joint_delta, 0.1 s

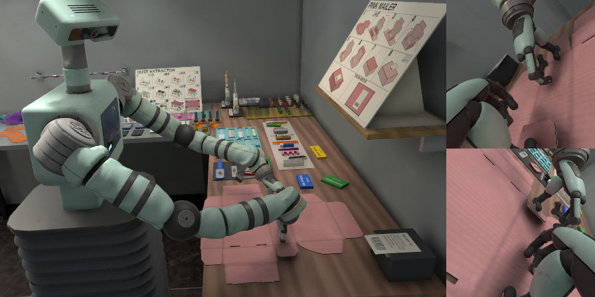R joints 51 17 -28 51 93 -81 -42, 562 -82 1, 0 1 -100, 18 98 1, 30, tips 14 11 90, 13 69 92, 5 37 63. L joints 45 24 -42 67 83 -40 -25, 580 32 21, 20 -28 -94, -53 77 -34, 28, tips 13 -11 90, 13 -68 91, 5 -37 62. Torso joints 297. Base. Camera 373 -977 688, 3 92 -40, 100 -5 -6

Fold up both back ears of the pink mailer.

R472550528569552458514499t499500500i500499500m500500500 L496490497492473518512501t500500500i500500500m500500500 B500500500
